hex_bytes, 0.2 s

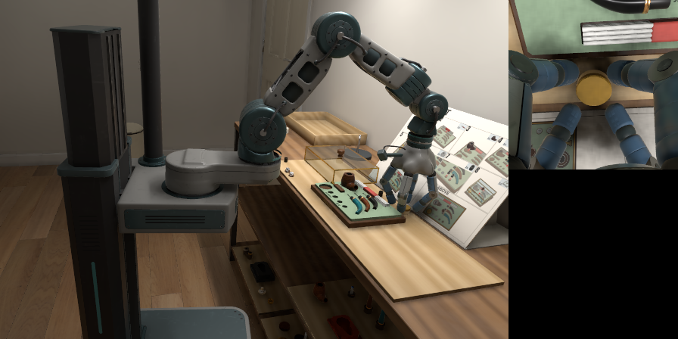R 430 435 919, -1 100 0, 53 0 85, 43, tips 0 -31 158, 31 0 158, 0 31 157, -31 0 157. Base. Camera 474, 2 37 93, 100 -6 0

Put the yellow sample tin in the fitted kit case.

7F8809866800800800BB6800800800800800800800800800800800800800800800
